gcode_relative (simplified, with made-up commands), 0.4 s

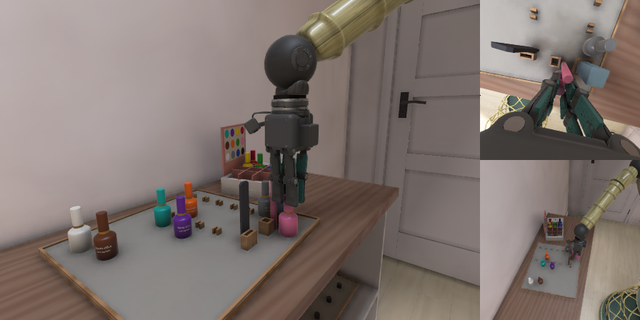R 561 -341 91, 0 0 -100, -26 -97 0, 13. Camera 433 110 256, 44 -87 -21, -90 -44 -3

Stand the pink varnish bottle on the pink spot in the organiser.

G91 G1 X-0.2 Y0.5 Z6.5 A0.0 B0.0 C0.0 S0.3
